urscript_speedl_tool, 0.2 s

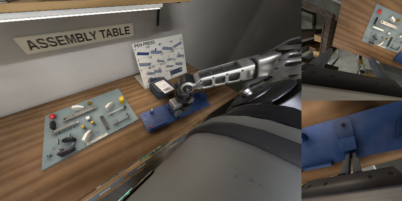R 145 460 315, 1 100 -1, 91 0 42, 8. L -530 95 9, 0 100 0, 79 0 62, 110. Base. Head -38 48. Camera 1345, 0 74 67, 100 0 0

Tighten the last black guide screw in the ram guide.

speedl(in_tool([-0.003, 0.004, 0.000, 0.04, 0.02, 2.11]), a=5) # right
rq_move(254) # right
speedl(in_tool([0.000, 0.000, 0.000, 0.00, 0.00, 0.00]), a=5) # left
rq_move(0) # left
set_base([0.000, 0.000, 0.00])
set_head([0.00, 0.00])
